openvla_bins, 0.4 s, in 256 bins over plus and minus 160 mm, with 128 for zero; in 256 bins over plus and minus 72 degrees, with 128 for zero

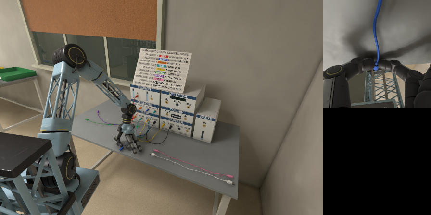R -269 280 1122, -15 99 8, 88 17 -45, 5, tips 0 -17 158, 30 125 157, 0 12 160, -30 125 157. Base. Camera 774, 4 -89 -45

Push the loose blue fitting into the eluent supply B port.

129 112 120 128 128 128 0 128 135 125 128 119 134 128 118 123 128 119 135 128 128 128
